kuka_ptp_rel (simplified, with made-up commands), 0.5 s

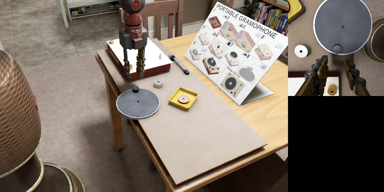R joints 5 21 38 89 2 32 82, 582 -48 119, 0 1 -100, -100 -2 0, 37. Torso joints 254. Base. Camera 294 -766 658, 32 69 -65, 91 -42 0

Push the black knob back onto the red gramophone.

PTP_REL {A1 2.06, A2 0.47, A3 0.33, A4 -0.07, A5 0.03, A6 -0.76, A7 4.96}
